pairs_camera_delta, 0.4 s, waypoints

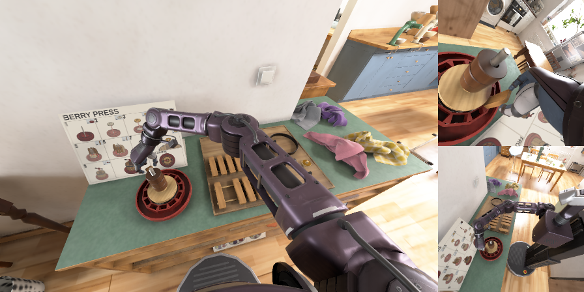R -262 80 541, -8 63 77, -73 49 -47, 22, tips 13 16 105, 13 63 106, 6 36 61, -8 35 54, -18 34 48. Base. Camera 1380, 0 -68 -74

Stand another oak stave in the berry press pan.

position x=+1 y=-26 z=-29 grip=+1 thumb thumb_x=+0 thumb_y=+0 thumb_z=+0 index index_x=+0 index_y=+1 index_z=+0 middle middle_x=+0 middle_y=+0 middle_z=+1 ring ring_x=+0 ring_y=-1 ring_z=+2 little little_x=+0 little_y=+0 little_z=+0 | base forward=+0 left=+0 turn_left=+0.0
